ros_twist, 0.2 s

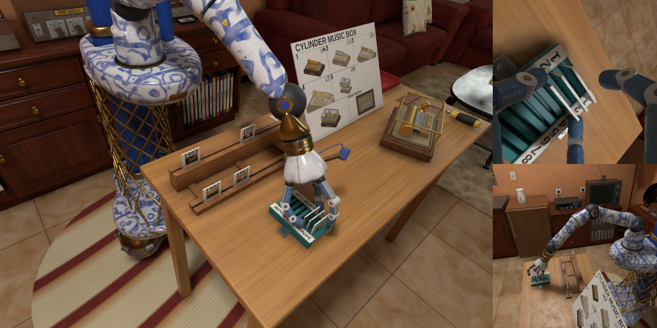R 781 75 56, 55 1 -84, 43 -86 27, 59, tips 0 -39 146, 30 17 146, -33 20 146. Base. Camera 977 -314 555, -56 49 -67, 61 79 7

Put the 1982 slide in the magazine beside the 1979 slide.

twist: {linear: {x: 0.000, y: 0.000, z: 0.000}, angular: {x: 0.00, y: 0.00, z: 0.00}}
gripper: {position: 0.062}
thumb: {thumb_x: 0.000, thumb_y: 0.000, thumb_z: 0.000}
index: {index_x: 0.012, index_y: 0.007, index_z: 0.005}
middle: {middle_x: 0.000, middle_y: 0.000, middle_z: 0.000}
cmd_vel: {linear: {x: 0.000, y: 0.000}, angular: {z: 0.00}}
